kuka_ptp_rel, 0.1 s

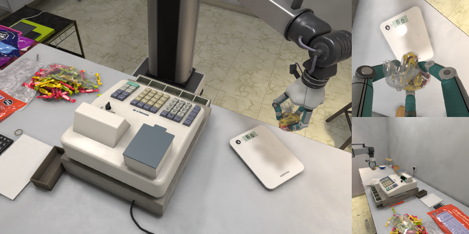R joints -50 232 234 0 -90 -40, 628 698 220, 0 0 -100, 0 100 0, 32, tips 0 -28 147, 19 11 147, -19 11 147. Torso joints 727. Camera 1235 557 812, -61 -21 -76, -38 92 5

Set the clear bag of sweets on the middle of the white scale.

GRIP(28.4)
SET_torso({t1 -10.0})
